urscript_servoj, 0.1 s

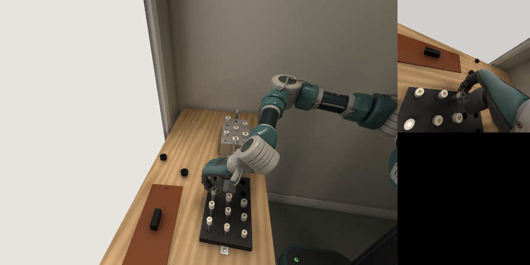R joints 96 18 -97 92 -122 92 -78, 599 13 941, 0 -1 -100, 89 -46 1, 12, tips 15 33 124, 24 59 125, 7 61 125, -10 41 56, -22 41 51. Torso joints 639. Base. Camera 583 391 1439, 13 -80 -59, -99 -15 -1
servoj([1.6671, 0.3098, -1.7010, 1.6132, -2.1226, 1.6110, -1.3571])
rq_move(222)
set_thumb([0.015, 0.033, 0.124])
set_index([0.024, 0.059, 0.125])
set_middle([0.007, 0.061, 0.125])
set_ring([-0.010, 0.041, 0.056])
set_little([-0.022, 0.041, 0.051])
set_torso([0.639])
set_base([0.000, 0.000, 0.0000])

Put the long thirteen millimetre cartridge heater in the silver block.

servoj([1.6959, 0.3154, -1.6826, 1.6160, -2.0967, 1.6296, -1.3751])
rq_move(255)
set_thumb([0.016, 0.043, 0.121])
set_index([0.023, 0.053, 0.123])
set_middle([0.006, 0.056, 0.123])
set_ring([-0.010, 0.043, 0.056])
set_little([-0.021, 0.041, 0.051])
